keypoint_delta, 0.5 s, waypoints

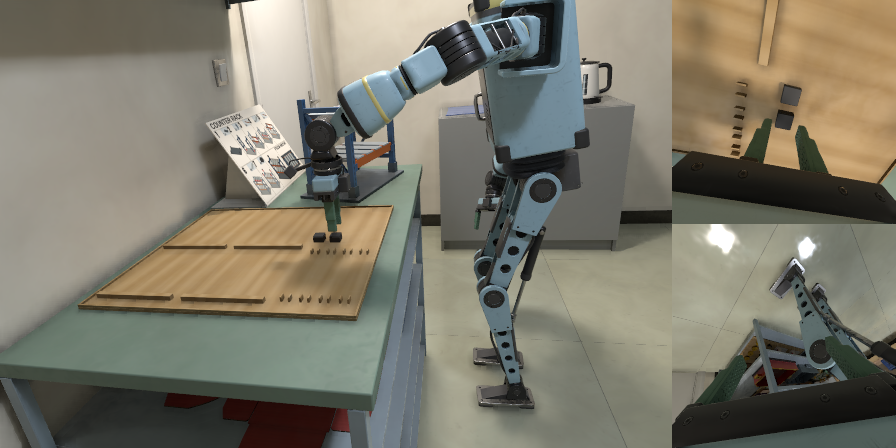R 570 758 1772, -28 83 -47, 61 -22 -76, 110. L -42 369 975, 1 100 0, 23 -1 97, 34. Base. Camera 1271, -4 36 93, 99 10 0

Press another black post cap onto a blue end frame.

L502533501496499499497499499 B500500500
